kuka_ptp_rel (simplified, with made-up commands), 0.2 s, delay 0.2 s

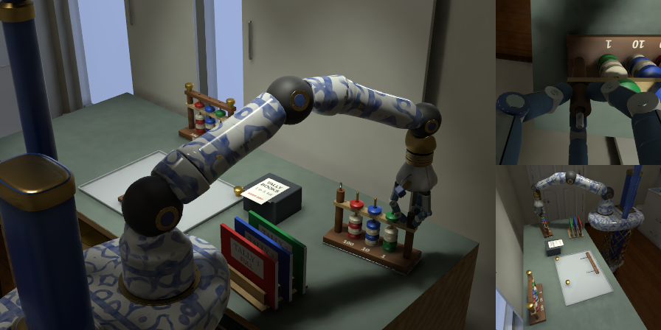R joints 9 61 -24 55 23 67 -98, 643 -208 140, 0 0 -100, 38 93 0, 18, tips 0 -15 147, 15 9 147, -16 9 147. Torso joints 572. Base. Camera -580 -876 1029, 62 61 -49, 70 -72 -1

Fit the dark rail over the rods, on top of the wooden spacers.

PTP_REL {A1 0.33, A2 -1.74, A3 -0.05, A4 -1.70, A5 -0.65, A6 3.50, A7 0.72}
GRIP(51.3)
SET_thumb({thumb_x 0.0, thumb_y -9.8, thumb_z 0.3})
SET_index({index_x 7.9, index_y 4.4, index_z 0.3})
SET_middle({middle_x -8.4, middle_y 4.4, middle_z 0.3})
